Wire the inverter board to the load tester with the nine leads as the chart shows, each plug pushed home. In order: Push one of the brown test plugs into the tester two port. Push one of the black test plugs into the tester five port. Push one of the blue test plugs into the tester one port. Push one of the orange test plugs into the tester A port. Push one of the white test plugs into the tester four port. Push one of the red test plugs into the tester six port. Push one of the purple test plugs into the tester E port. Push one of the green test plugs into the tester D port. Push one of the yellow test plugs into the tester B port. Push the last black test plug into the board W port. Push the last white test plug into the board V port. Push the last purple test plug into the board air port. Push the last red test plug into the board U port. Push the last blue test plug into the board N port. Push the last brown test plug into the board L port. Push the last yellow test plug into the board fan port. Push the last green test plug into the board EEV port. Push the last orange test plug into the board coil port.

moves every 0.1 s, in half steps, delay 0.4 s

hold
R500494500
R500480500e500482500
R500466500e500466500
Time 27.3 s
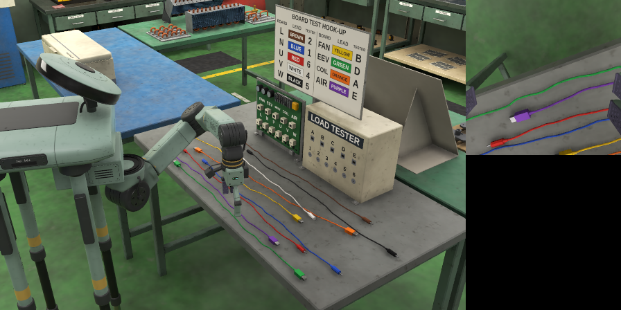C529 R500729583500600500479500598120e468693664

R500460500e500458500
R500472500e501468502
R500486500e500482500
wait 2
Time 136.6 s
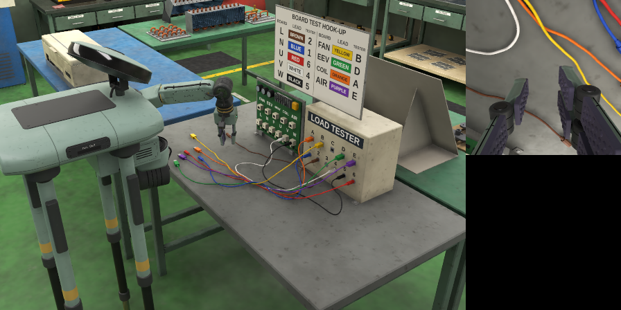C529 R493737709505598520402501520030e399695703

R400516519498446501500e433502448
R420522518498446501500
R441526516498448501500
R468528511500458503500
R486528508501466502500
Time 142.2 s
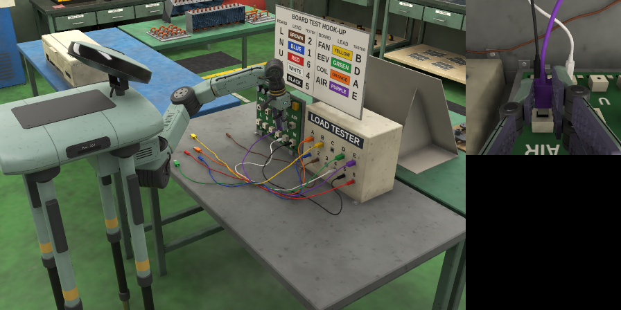C529 R547723713516598510445500584016e453693705

hold
R501500502502500499500
R497500500500500500500
R496500498
hold
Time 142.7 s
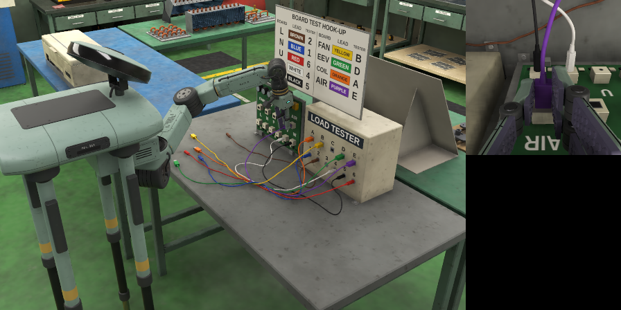C529 R550723715517598511446500584016e456694704

hold
R497500500498500501510
hold
hold
R500500500
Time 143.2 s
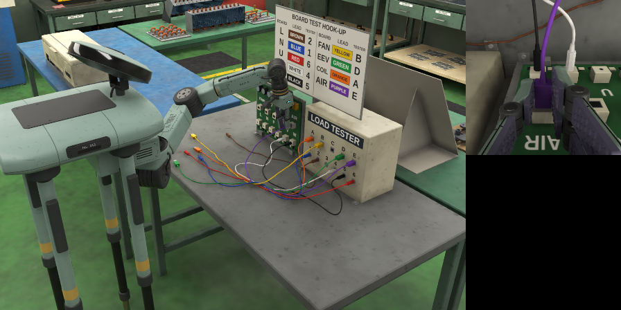C529 R551723715517598511445500584016e456694704

hold
hold
hold
hold
R487488490500500500504e487488500
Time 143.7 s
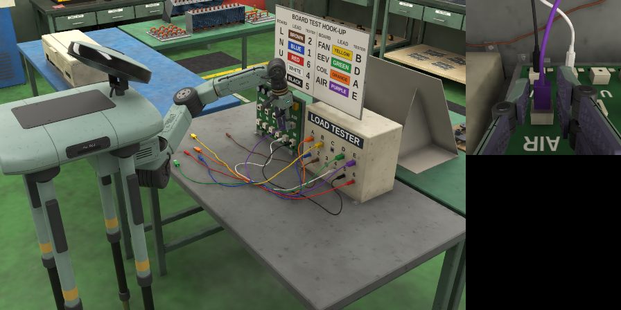C529 R550723715516598511445500584026e456694704

R471476480500498500500e473480501
R446462464502488499500e454472503
R424458450500476500500e440472505
R405472445498464501500e423474506
R389494451498456501500e408482507
R381518480498450501500e397496508
R381530508498450501500e394506505
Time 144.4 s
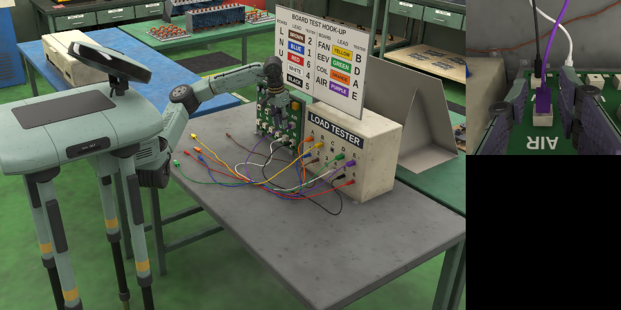C529 R545719710516598512443500582030e450691704

R383538527497450502500e393512501
R384538534497450502500e395514494
R386538537498450501500e396516488
R384540541498448501500e395518481
R389540540498450501500e402520476
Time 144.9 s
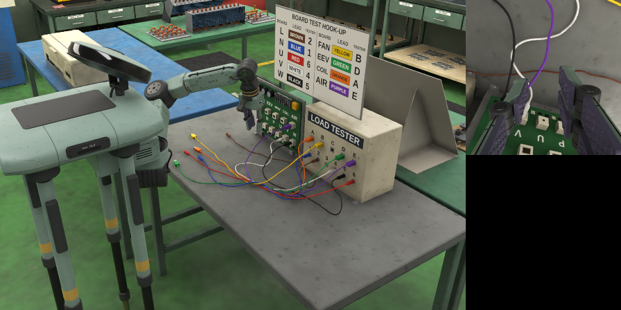C529 R517719702511598518416500554030e425687706

R387540542498450501500e404520469
R387540542498450501500e407520464
R387538542498450501500e412516458
R390540542498450501500e417492444
R399540540498450501500e429484444
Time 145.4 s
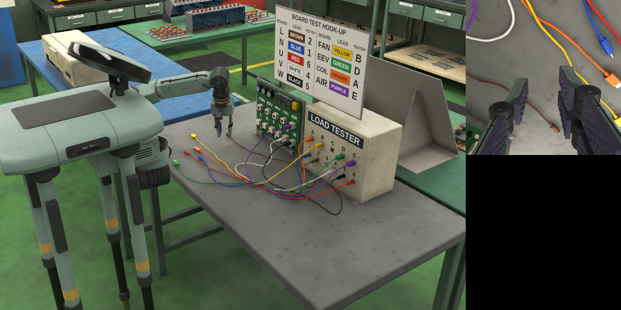C529 R486729711503598520401501511030e397692701

R418538535501452502500e453494461
R438540529501452502500e470506478
R467538519500460500500e489508493
R488532510500468500500e501504502
R498520504500482500500
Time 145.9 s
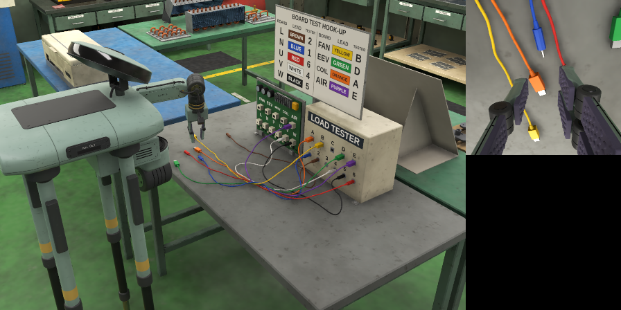C529 R458739721494598518406500467030e375694689

hold
hold
hold
R500516500501502502492
R500532500
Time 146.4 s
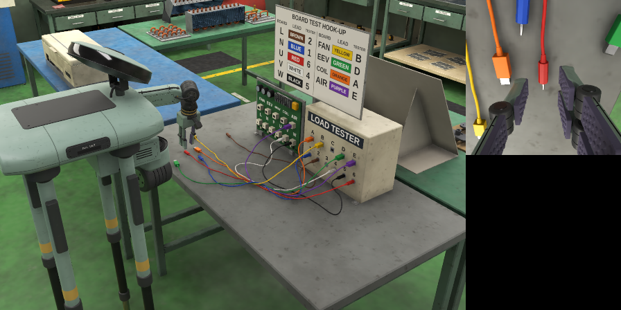C529 R449748726489598515421500439030e371695686

R502542499
R502542499
R502536499
R500524500500502500478
R500512500
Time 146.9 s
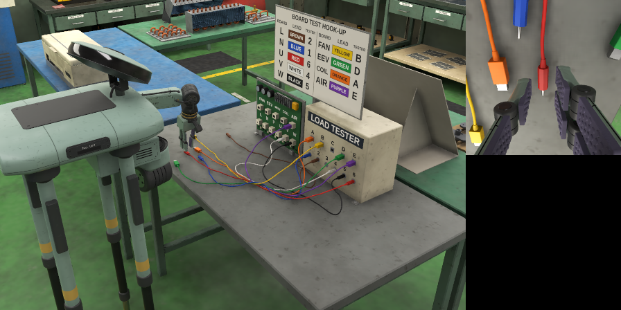C529 R449752726488598515421500439022e371697687

R500506500
Re499496498
R500500500
hold
hold
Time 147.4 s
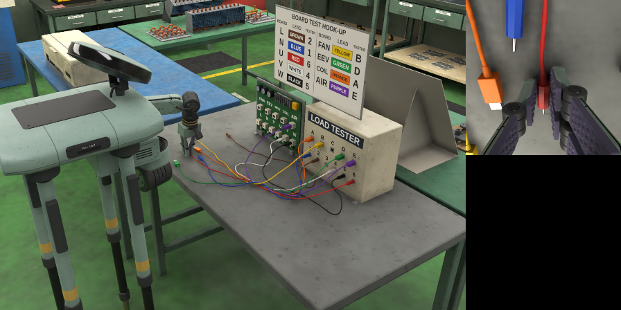C529 R449759726488598515420500439013e371701688

R500482500
R503462500
R519440498500512500500
R541428493500526500500e529466510
R574436487498540501500e550468527
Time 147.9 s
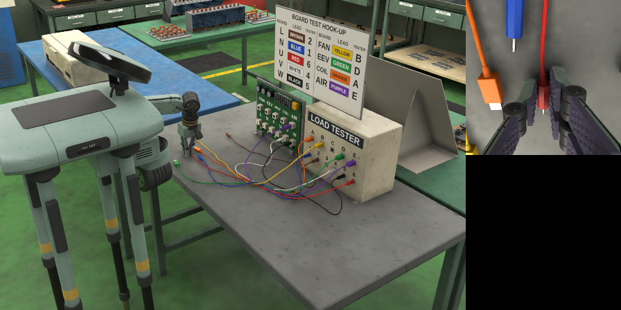C529 R449759726488598515420500439012e371700688

R598454485498550501500e569480542
R613474484500554500500e579490547
R617482486502556499500e583498546
R618486485500556497500e586502544
R615488487499556498500e587504538
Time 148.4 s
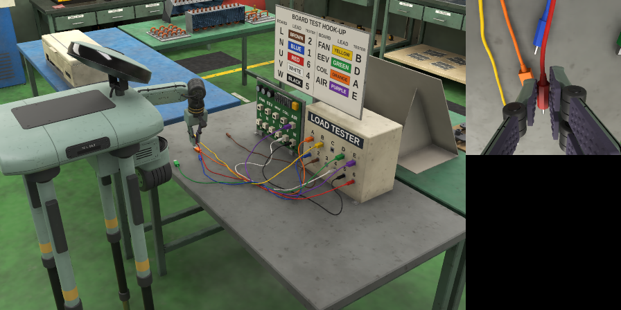C529 R460743724491598517409500458012e376694690

R615488490499556498500e590504533
R615488490502554499500e591506527
R615488493502554499500e593508523
R616490497502556499500e595510519
R613500510500556497500e591516514
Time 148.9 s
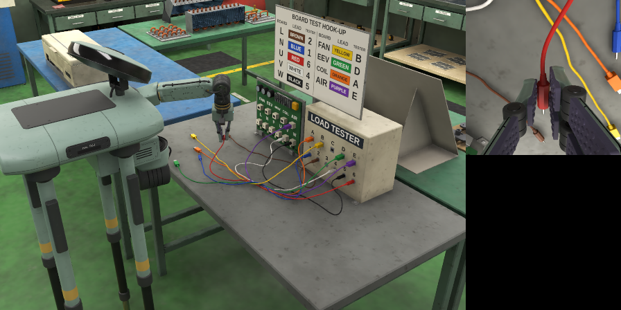C529 R488739721500598519400500502012e399692702

R602512521500556497500e580524510
R582520532502556499500e563530508
R561522538502554499500e546530507
R540520534502546499500
R524516527502534499500
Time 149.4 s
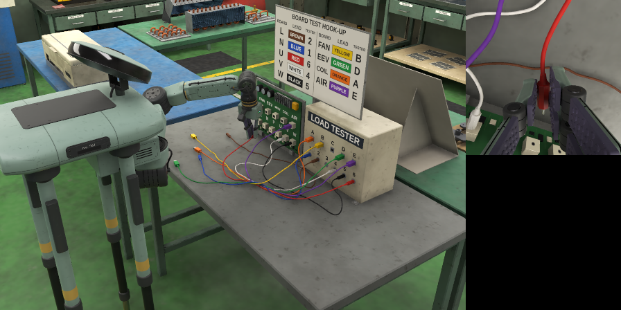C529 R520737721510598515416500554012e424695708

R511510514502518499500
hold
R498500501
hold
hold
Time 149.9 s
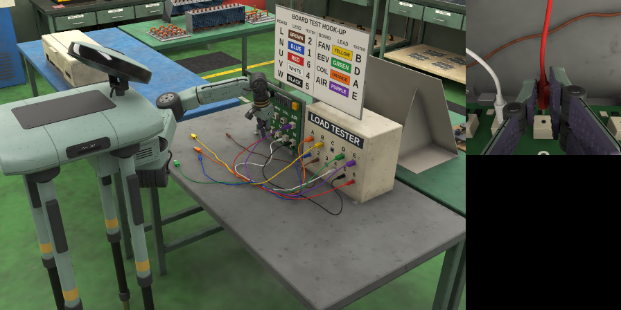C529 R533742729515598511444500583012e436701710

R504500505500502500500
R510500510
R513500510
R513500507
R513500510
R513500510500500497500
